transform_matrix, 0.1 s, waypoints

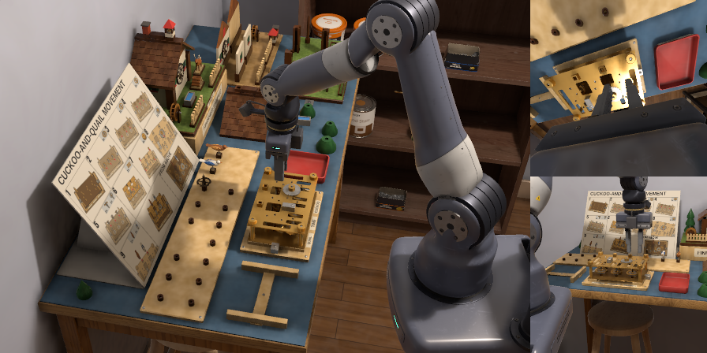R 380 -277 110, -1 0 -100, -24 -97 0, 26. Camera 461 956 1160, -3 -76 -65, -100 3 0
matrix: 0.972 -0.236 -0.009 0.380 -0.236 -0.972 0.003 -0.277 -0.010 -0.001 -1.000 0.110; gripper: 0.026

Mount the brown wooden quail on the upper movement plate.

matrix: 0.979 -0.205 -0.011 0.430 -0.205 -0.979 0.002 -0.336 -0.011 0.000 -1.000 0.107
